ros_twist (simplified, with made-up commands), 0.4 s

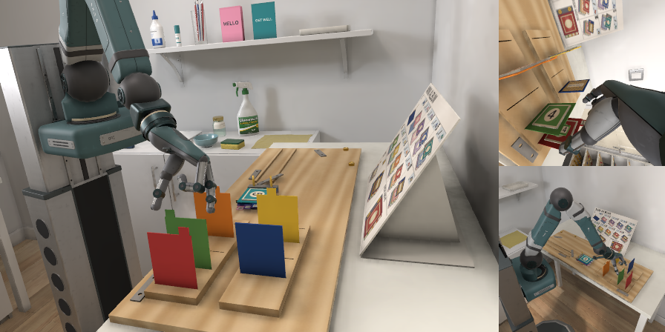R 542 -199 150, 14 -52 -84, 97 25 1, 62, tips 15 -5 124, 15 99 125, 6 44 74. Base. Camera 992 -650 414, -53 79 -31, 84 53 -9

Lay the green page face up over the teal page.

twist: {linear: {x: -0.002, y: 0.000, z: -0.066}, angular: {x: 0.00, y: 0.00, z: 0.00}}
gripper: {position: 0.061}
thumb: {thumb_x: 0.000, thumb_y: 0.000, thumb_z: 0.000}
index: {index_x: 0.000, index_y: 0.000, index_z: 0.000}
middle: {middle_x: 0.000, middle_y: 0.000, middle_z: 0.000}
cmd_vel: {linear: {x: 0.000, y: 0.000}, angular: {z: 0.000}}
